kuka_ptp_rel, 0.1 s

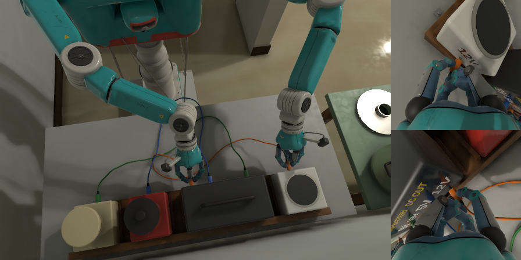R joints 94 -2 -86 42 57 -63 -103, 632 87 66, 64 -1 -77, -77 3 -64, 0, tips 0 16 97, 11 0 124, 0 -16 73, -10 0 123. L joints 81 72 -94 90 -121 37 60, 634 400 68, 66 2 -75, 75 2 66, 0, tips 0 -16 97, 10 0 123, 0 16 73, -11 0 123. Torso joints 364. Base. Camera 744 79 840, -33 6 -94, 16 99 1

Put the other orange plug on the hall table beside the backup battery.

R: PTP_REL {A1 -0.96, A2 -0.09, A3 2.26, A4 -0.03, A5 -2.25, A6 -0.83, A7 -0.65}
L: GRIP(0.4)
